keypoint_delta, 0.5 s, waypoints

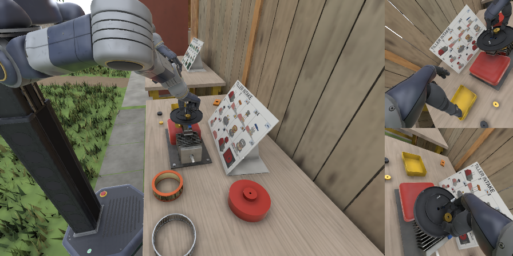R -19 386 674, -1 100 0, 59 1 80, 12, tips 15 28 124, 16 68 126, 7 44 64, -9 41 57, -22 41 51. L -126 284 994, 0 100 0, -98 0 22, 94, tips 15 7 124, 24 -102 125, 6 -101 125, -10 -40 66, -21 -39 59. Base. Camera 606, 1 56 83, 100 -1 0

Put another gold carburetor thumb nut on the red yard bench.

R502500500483500527518500473t500498500i500501500m500500503r500499502l500500500 L500499499505501498497501503t500500500i500500500m500500500r500500499l500500500 B500500500
